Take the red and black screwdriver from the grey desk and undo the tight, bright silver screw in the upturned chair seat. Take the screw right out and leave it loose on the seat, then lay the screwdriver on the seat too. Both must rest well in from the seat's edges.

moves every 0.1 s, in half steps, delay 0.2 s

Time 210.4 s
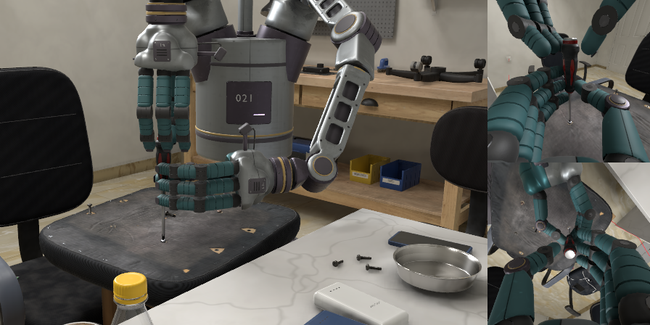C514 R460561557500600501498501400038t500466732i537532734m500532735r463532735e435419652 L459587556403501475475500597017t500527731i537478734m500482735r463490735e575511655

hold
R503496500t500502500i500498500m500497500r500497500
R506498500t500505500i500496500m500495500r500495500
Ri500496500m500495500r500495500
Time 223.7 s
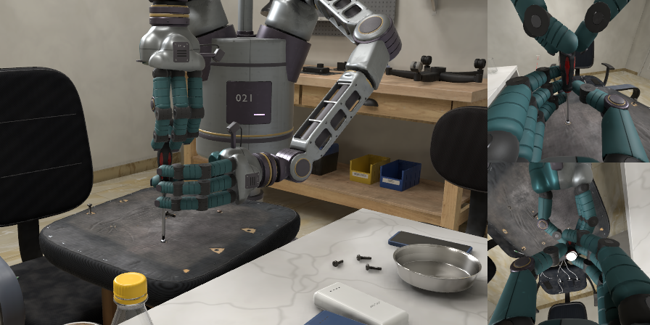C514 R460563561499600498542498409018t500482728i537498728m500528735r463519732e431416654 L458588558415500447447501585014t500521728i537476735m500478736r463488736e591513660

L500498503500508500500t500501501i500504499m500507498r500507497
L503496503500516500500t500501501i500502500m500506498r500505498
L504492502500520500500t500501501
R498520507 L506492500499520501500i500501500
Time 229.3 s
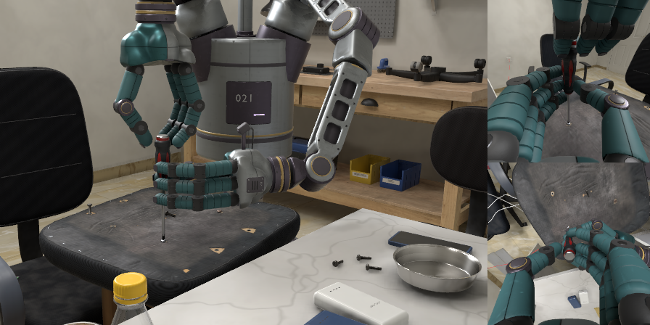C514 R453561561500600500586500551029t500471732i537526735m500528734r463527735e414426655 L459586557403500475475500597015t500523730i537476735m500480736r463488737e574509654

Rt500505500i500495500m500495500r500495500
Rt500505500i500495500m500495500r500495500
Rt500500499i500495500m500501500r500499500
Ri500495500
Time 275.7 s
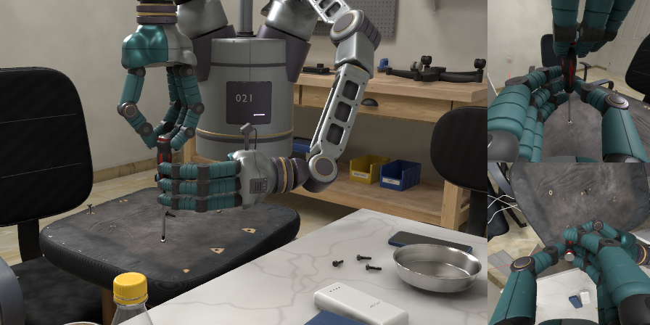C514 R455562560501600500587499549016t500479731i537500729m500523735r463521734e415427654 L460586556403500474474499597017t500525731i537475734m500480734r463488734e575510654

R497510500500476500500 L498524510499484496500
R497510500501478501500 L498524510499486496500
R497510500501486501500 L497524508500492497500
L498524507
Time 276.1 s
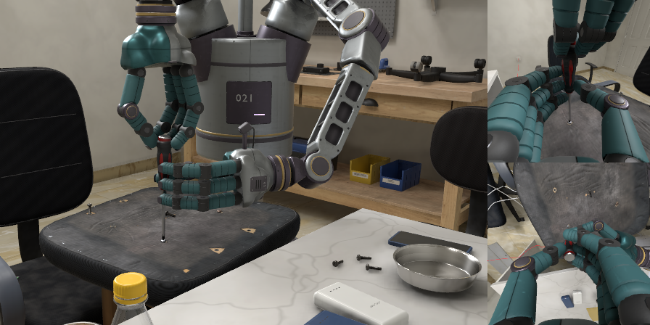C514 R454562559501600500579500562015t500479730i537500729m500523735r463520734e414429653 L460586557407499463463500593017t500524731i537475734m500479734r463488734e582509656

hold
hold
R499516501500488503500 L497526508500492494500
R497520500500478503500 L497528508500486494500
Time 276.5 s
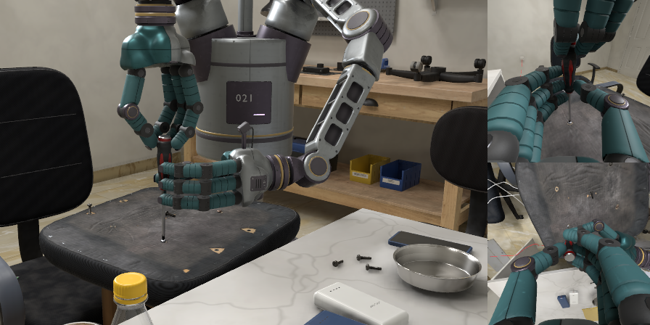C514 R454562559501600500578499562015t500479730i537500729m500523735r463520734e413429653 L460586557407499463463500593017t500524731i537475734m500479734r463488734e583509656

R496520501501474501500t500524489m500484495r500485495 L497528511500484497500e519524515
R496520501501476501500 L495528510500484497500
R496520501501484501500
hold
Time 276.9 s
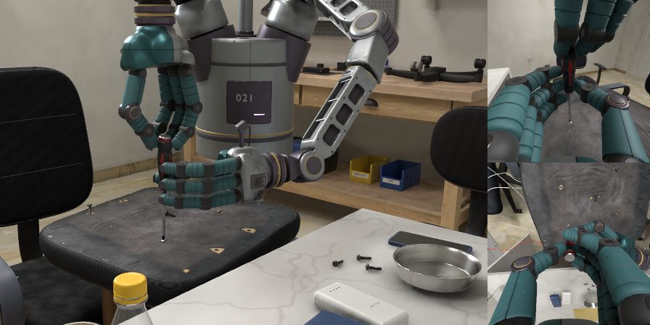C514 R454562559501600499569500573014t500480730i537500729m500523734r463520734e412430653 L460586557412499453453500588017t500524731i537475734m500479734r463488734e589511659

hold
hold
R497526503501484504500 L495530507502494496500
R494530503501476504500 L497532508502488496500
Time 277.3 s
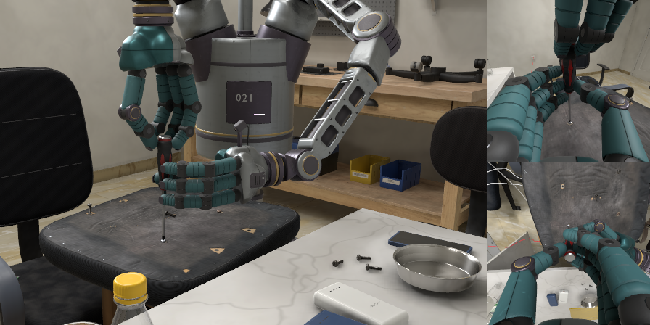C514 R454562559502600499568499573014t500480730i537500729m500523735r463520734e412431653 L460586557412499452452500588017t500524731i537475734m500479734r463488734e590511659

R496532504501472504500 L495532510499484496500
R494532503501472504500 L497532508499486496500
L495532507502492496500
R496532504501488504500
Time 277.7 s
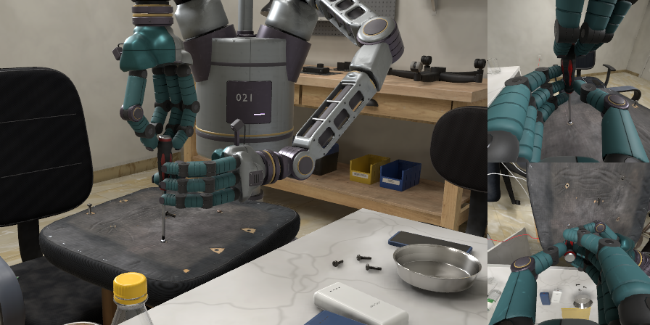C514 R453563558502600499557500582014t500481729i537500729m500523735r463520734e411432653 L460586557417499444444500583017t500524731i537474734m500479734r463488734e595516663

hold
hold
R496538504503482506500e506528489 L497534505502494496500
R496542504503474506500e504536486 L495534507502490496500
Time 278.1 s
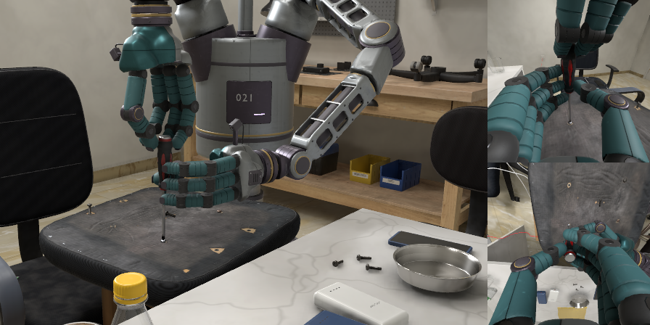C514 R453563558503600499557500582014t500481729i537500729m500523735r463520733e411432653 L460586557418499443443500582017t500524730i537474734m500479734r463488734e595517664

R494544505503472506500 L497534508502488496500
R493544504501472507500 L495534507502488496500
R493542504501478507500 L495534507502492496500
hold
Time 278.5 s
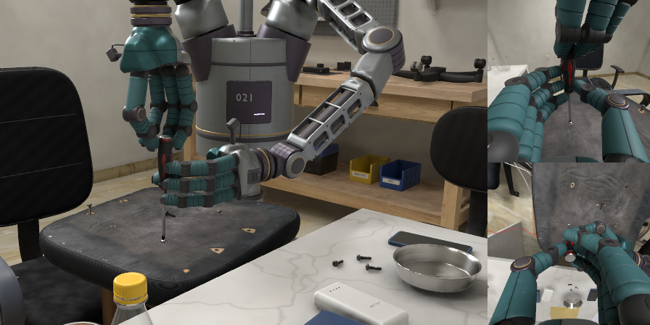C514 R453563558503600499546499589015t500481729i537500729m500524735r463520733e410434653 L460586558423499437437500577017t500524730i537474735m500479734r463488734e598523668

hold
R494538508501500507500 L499532501502508496500
R495536510501510507500 L500530500502516496500
R495532510503514506500 L500528500502520496500
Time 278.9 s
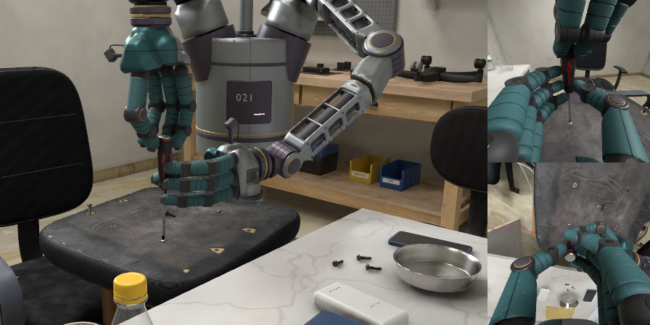C514 R453563558503600499549499587015t500481729i537499729m500524735r463520733e410434653 L460586558421499439439500579017t500524730i537474735m500479734r463488734e598523668

R495528510503514506500 L500526500503520495500
R495526510503514506500 L500524500503518495500
R497522511503516506500 L500522500503518495500
R498518510503518506500 L500520500502518496500
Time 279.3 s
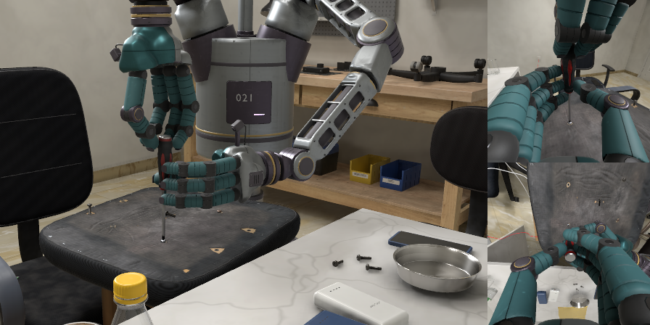C514 R453563558503600499560499580015t500481729i537499729m500524735r463520733e410432653 L460586558413499450450500587017t500524730i537474735m500479734r463488734e592513661

R498516510503518506500 L500518500502518496500
R498512510503518506500 L499518499502518496500
R498510510503518506500 L499516499502516496500
L499516501502510496500
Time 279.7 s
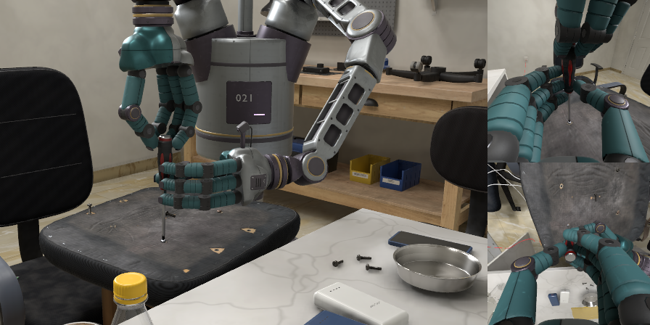C514 R454563559502600499572499569015t500481729i537499729m500524735r463521733e411429654 L460586557407499463463500593017t500524730i537475734m500479734r463487734e583509657

R498510507503502503500
hold
hold
R500506506t500518493m500487496r500489497 L500516503
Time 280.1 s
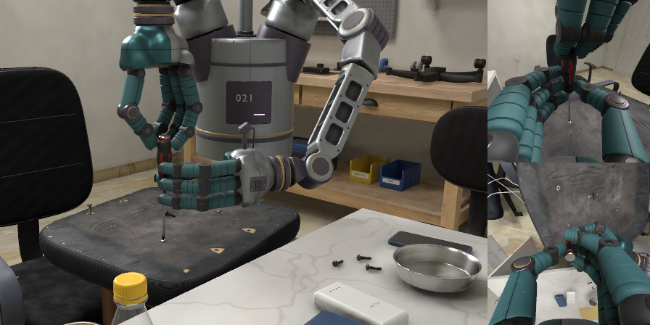C514 R454563560502600499576499565015t500480730i537499729m500524735r463521733e412429654 L460586557405499468468500595017t500524730i537475734m500479734r463487734e580509655

R500504506t500506498m500496499r500496499
R500502506t500499500i500501500m500501500r500501500
R500498506i500502500m500501500
R503490506503508503500t500499499i500503500m500502500r500502500
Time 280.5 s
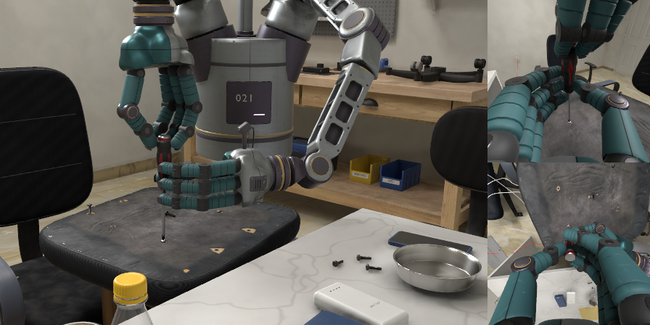C514 R453562560501600499576500565018t500478730i537500729m500525736r463521734e412429654 L460586557405500468468500595017t500524730i537475734m500479734r463487734e581509655

R507484505501518501500t500499499i500503500m500502499r500503500
R508486503500526500500t500495499i500509501m500505499r500507500
R505492503500530500500t500492501i500518504m500503500r500507501
R503498503501520501500t500493502i500521505m500501500r500504501
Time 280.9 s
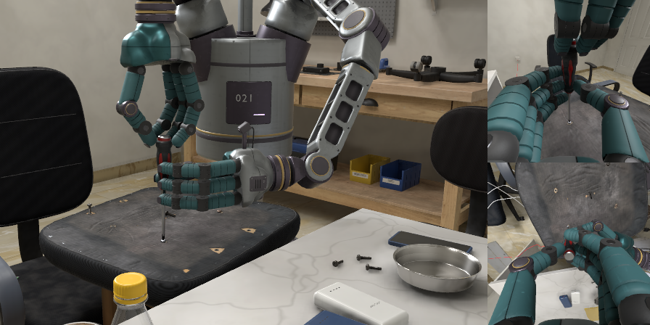C514 R454560560501600500583500556023t500476730i537504729m500527735r463524734e413426654 L460586557405500467467500595017t500524730i537475734m500479734r463488734e581509655

Rt500497502i500517504m500498500r500500501 L500516506
R501498501
R500498500500500500500i500505501
hold
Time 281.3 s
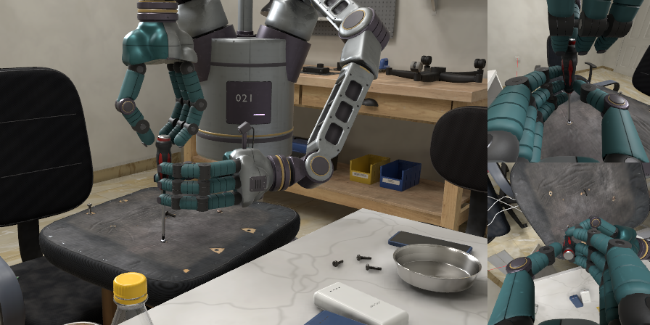C514 R455560560500600500588500548030t500470732i537525734m500528735r463528735e415426654 L460586557405500467467500595017t500524730i537475734m500479734r463487734e581509655

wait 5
R500498500
R501498499
hold
hold
R500498500
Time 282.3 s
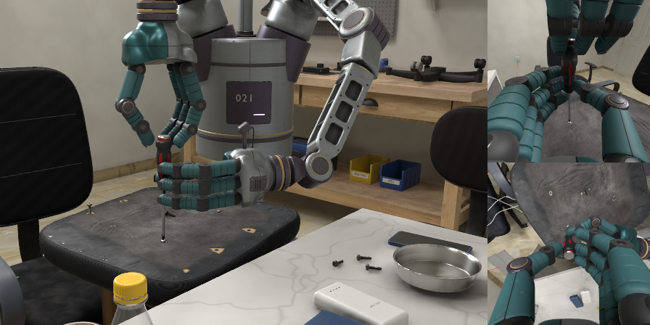C514 R455561560500600500588500548029t500470732i537527734m500527735r463528735e415426654 L460586557405500467467500595017t500524730i537475734m500479734r463487734e581509655

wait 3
Rt500505500i500496500m500494500r500494500
hold
Rt500505500i500496500m500494500r500494500
Rt500505500i500496500m500499499r500494499
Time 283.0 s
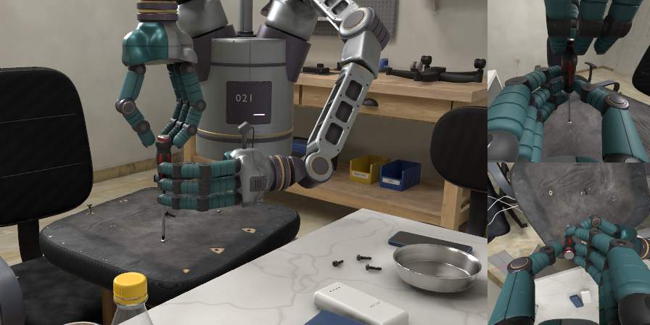C514 R455561560500600500588500548023t500473732i537524734m500524735r463524735e415426654 L460586557405500467467500595017t500524730i537475734m500479734r463487734e581509655

Rt500500499i500496500r500494500
Ri500496500m500500499r500495500
Rt500499500i500496500r500501500
Ri500496500r500501499
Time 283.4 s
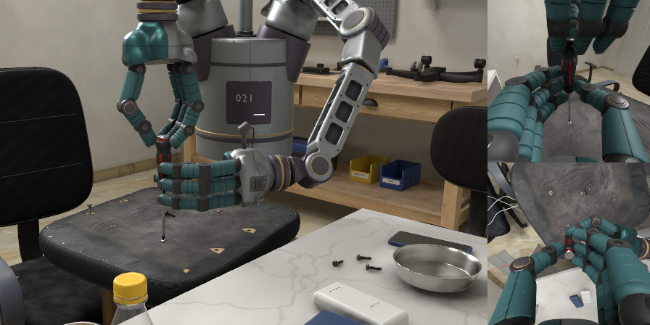C514 R455561560500600500588500548022t500474732i537519734m500524735r463518735e415426654 L460586557405500467467500595017t500524730i537475734m500479734r463487734e580509655

Ri500496500
Ri500496500
Ri500496500
Ri500496500r500501500
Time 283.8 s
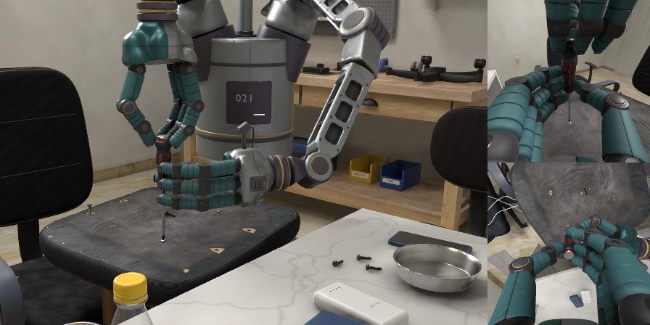C514 R455561560500600500588500548022t500474732i537515734m500524735r463519734e415426654 L460586557405500467467500595017t500524730i537475734m500479734r463487734e580508655

Ri500495500
Rt500501499i500501500
Rt500505498i500500499m500498499r500498499
Rt500506498i500500499m500497499
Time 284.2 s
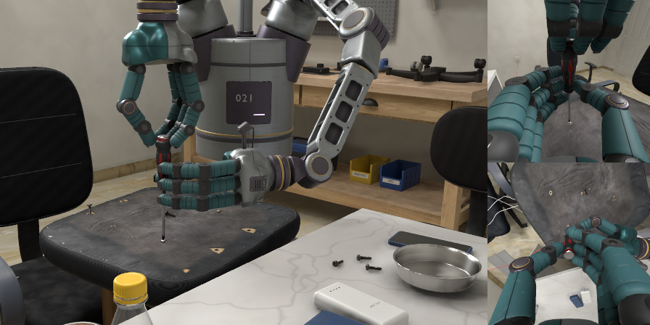C514 R455561560500600500588500548022t500474732i537512734m500524735r463520734e415426654 L460586557405500467467500595017t500524730i537475734m500479734r463487734e580508655

hold
Rt500505499m500497499r500498500
Rt500505498i500498499m500496498r500497499
Rt500506498m500495498r500496499
Rt500506498
Rt500506498i500499500m500495499r500496499
Ri500499500
Rt500506498
Ri500499500r500496499
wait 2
Rt500512496i500497499m500492498r500493498
Rt500517493i500494497m500489496r500490496
Rt500517493
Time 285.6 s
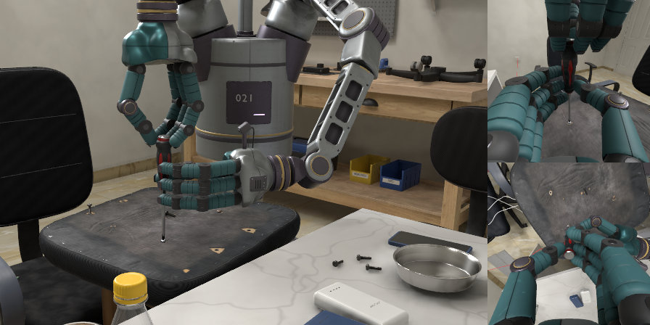C514 R455561560500600500588500548017t500478731i537508733m500523734r463518734e415426654 L460586557405500467467500595017t500524730i537475734m500479734r463487734e581509655

Rt500517493i500495498m500488496r500489496
R501498501m500488496r500488496
hold
Rm500487496
Rt500514494m500488496
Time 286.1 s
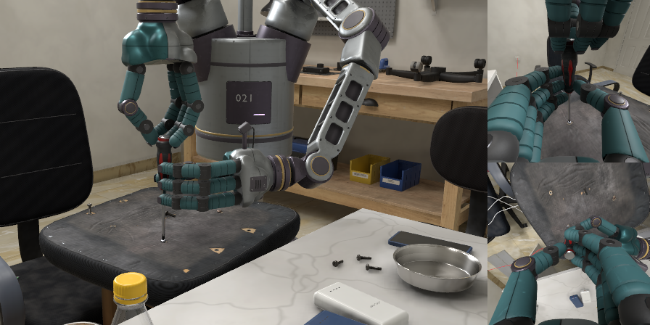C514 R455560560500600500588500548014t500480731i537502730m500522734r463518734e415426654 L460586557405500467467500595017t500524730i537475734m500479734r463487734e581509655

Rt500513497r500485493
Rt500525488
Ri500501501r500485494
hold
Rt500523489
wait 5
R500504500499488501500 L497518505500492497500
R497508500499478501500 L497520508500486497500
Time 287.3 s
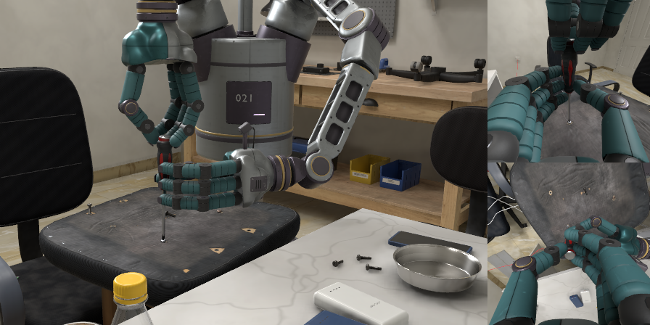C514 R455561560501600500588499548012t500483730i537503731m500523734r463519734e415426654 L460586557405499467467500595017t500524730i537475734m500479734r463487734e581509655

R499508501500484500500 L497520508499488496500
hold
hold
hold
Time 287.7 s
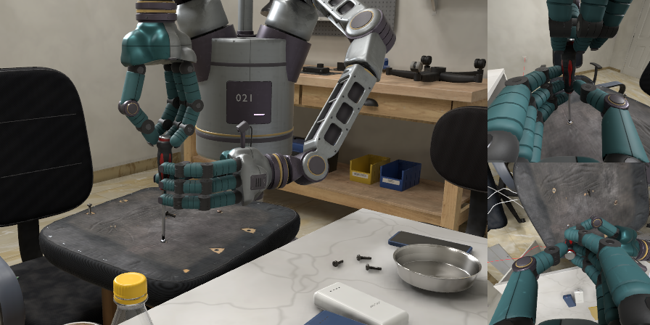C514 R454561559501600499583500556011t500483730i537503731m500523734r463519734e414427654 L460586557408500460460500592017t500524730i537474734m500479734r463488734e585509657

R500514503501490501500 L497524505500494497500
R499518501501482501500 L495526507500490497500
R499520501501480501500 L497528508500488497500
R499520501501482501500 L495526507502488496500
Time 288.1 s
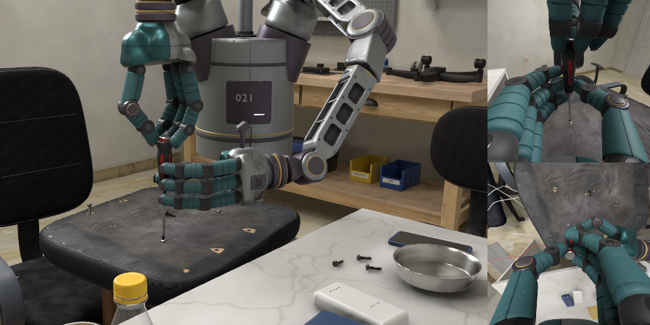C514 R454561559501600499580499561011t500483729i537503731m500523734r463518734e414428654 L460586557410499457457500590017t500524730i537474734m500479734r463488734e587510658

R497518503501486501500 L495526507502492496500
hold
hold
hold
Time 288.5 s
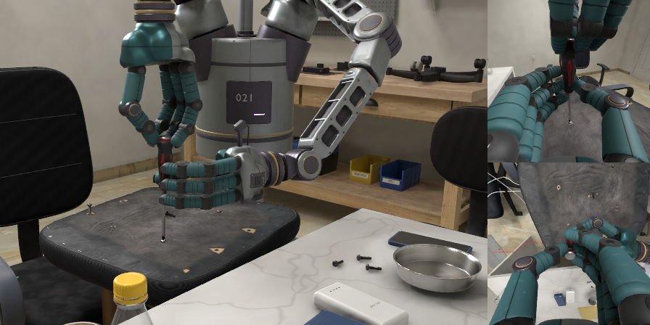C514 R454561559502600499575499566011t500484729i537503731m500523734r463518734e413429654 L460586557412499452452500588017t500524730i537474734m500479734r463488734e591512660

R498526504501488504500 L495528507499494496500
R498532504501480504500 L495530507499488496500
R498532504503478503500e499534487 L495530507502486496500
R496532504503478503500 L494530505502488496500
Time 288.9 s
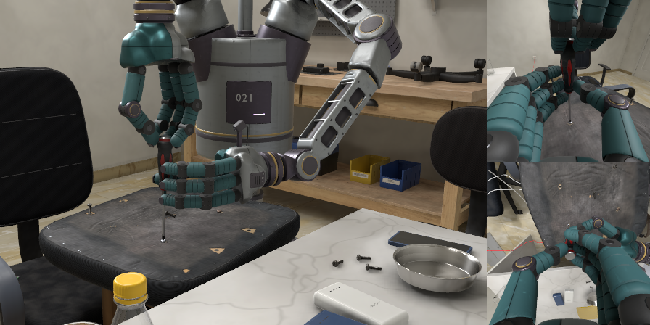C514 R454561559501600499571500570011t500484729i537503731m500523734r463519734e413429653 L460586557414499449449500586017t500524730i537474735m500479734r463488734e592514661

R496532504503482503500
R497532505 L494530505
hold
L496530504502500496500
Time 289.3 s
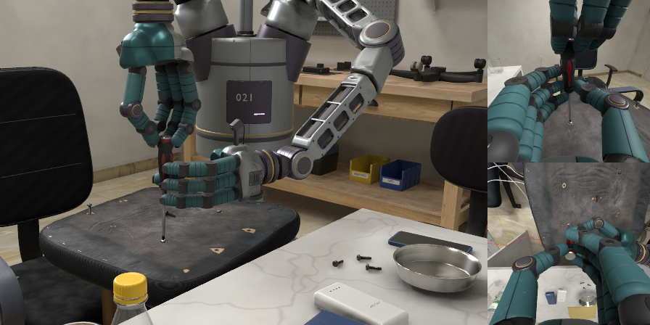C514 R454561558502600499566499575010t500484729i537503731m500523734r463519734e411431653 L460586557417499444444500583017t500524730i537474735m500479734r463488734e595517664

L494530505502498496500
R495538507503484506500 L494532505502492496500
R495544507503476506500 L493532507502486496500
R494544505503472506500 L493532507502484496500
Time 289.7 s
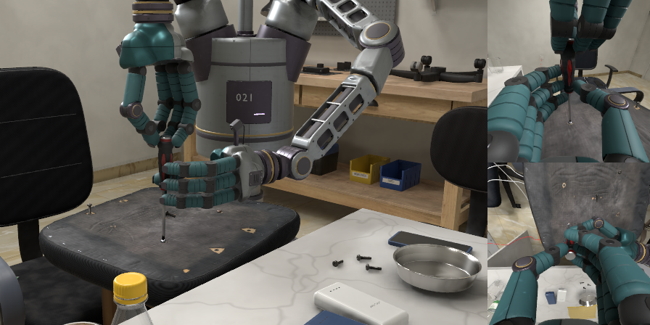C514 R454561558502600499564500577010t500485729i537503731m500523734r463519734e411431653 L460586557418499442442500582017t500524730i537474735m500479734r463488734e596519665

R494544505503472506500 L493532507502484496500
R494544505503478506500
hold
L494532503500500497500
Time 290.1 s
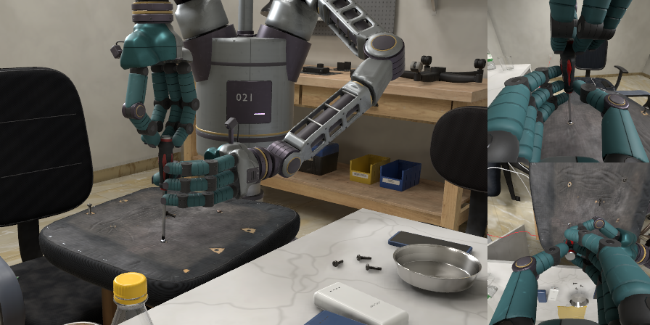C514 R454561558503600498555500584010t500485728i537503731m500524734r463519733e410432653 L460586558425499434434500575017t500523730i537473735m500478734r463488734e599527671

hold
hold
R494550508503480506500 L493532504502492496500e491522508
R491554508503472506500 L491532505502486496500e491536516
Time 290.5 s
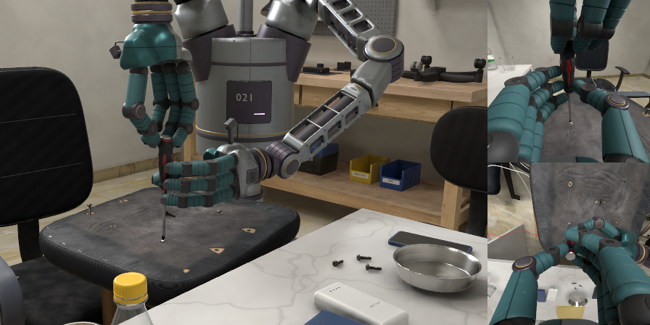C514 R454561557503600498555500583010t500485728i537503731m500524734r463519733e410432653 L460586558425498434434500575017t500523730i537473735m500478734r463488734e599528671

R491554508504468507500 L490532506502484496500e488542519
R493554507502468509500 L491532505502484496500e486534515
R493554507502474509500 L494532503503490497500
hold
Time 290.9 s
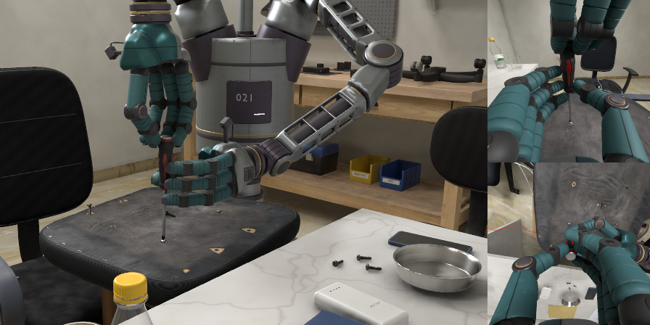C514 R454561557504600499544500590010t500486728i537503731m500524734r463519733e410434653 L460586558433499426426501567017t500523730i537473735m500478734r463488734e599533674

hold
R492558509502482509500 L491530502502492496500e483514502
R490562509502476509500 L490530504502486496500e479520503
R490562509502474509500 L490530504503482497500e473522503
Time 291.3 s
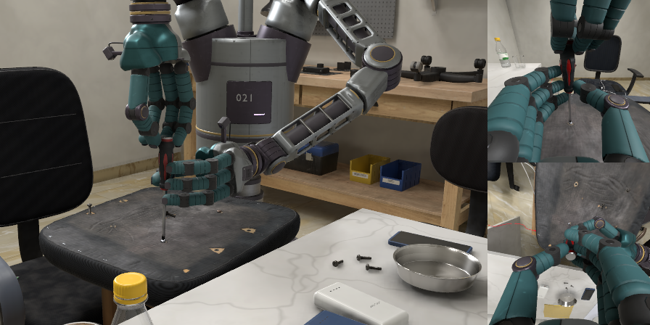C514 R454561557504600499542499591010t500486727i537503731m500524734r463519733e409435653 L460587558435499424424500565017t500523730i537473735m500478734r463488734e598534674

R490562509502476509500 L490530504503484497500e472520498
R490562509501478510500 L493532501503490497500e477514499
L493530501503496497500
L496530501
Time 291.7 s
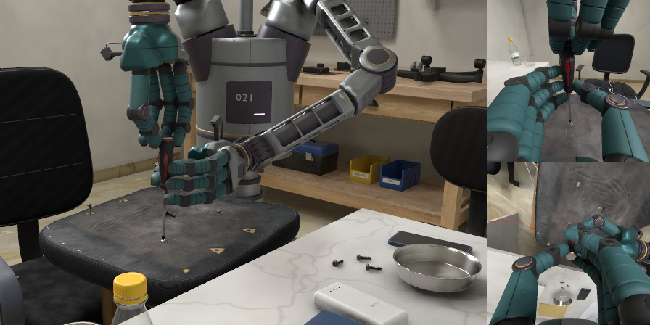C514 R453562557504600499536499593011t500486727i537503731m500525734r463519733e409436653 L459587558444499417417500556017t500523729i537473735m500478734r463488734e595536674

R491562511
R491562511502486509500
R490564509506486500500 Le490502495
R487566509509484495500 L496528501e488494489
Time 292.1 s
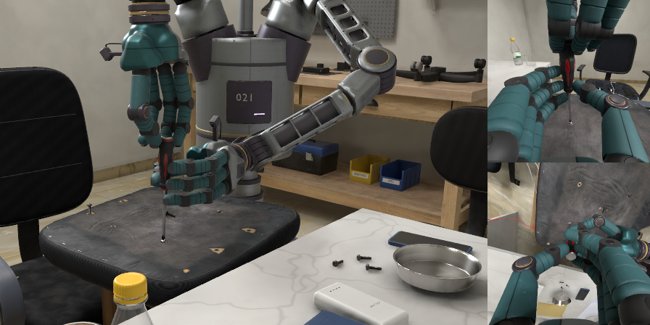C514 R454562557505600499536499593011t500487727i537503731m500526734r463520733e409436653 L459587558444499417417500556016t500523729i537473735m500478734r463488734e595536674

R487564509509484498500 Le488498492
L497526500
hold
L500526500
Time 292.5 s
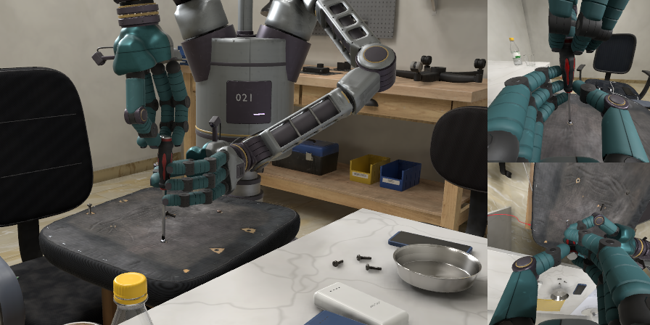C514 R453562556512599502533494594012t500488725i537503731m500529735r463520733e406440652 L459587558444499417417501556016t500522729i537473735m500478735r463487734e594534672

R492560512502490509500
R494556514502500509500 L499524499503508497500e495480486
R493552517502510511500 L500524497503516497500e499454472
R495546515501514513500 L503522497503522497500e502454472
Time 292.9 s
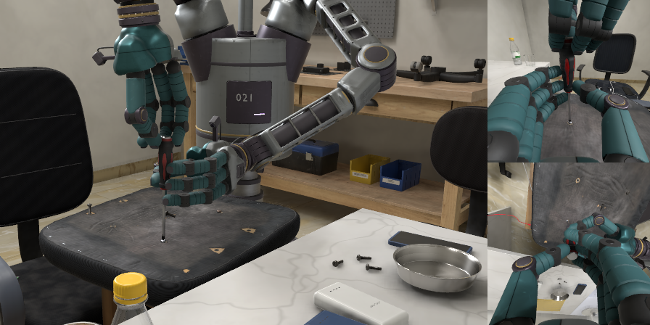C514 R453562556511599502537494593012t500488725i537503731m500529735r463520733e406439653 L459587558442499419419500558016t500522729i537473735m500478735r463487734e594532671

R496542517502514511500 L503520497503522497500
R493538517504514513500 L503518497503522497500
R495532515504516513500 L502518496502520496500
R496528514504518513500 L503516497503520495500
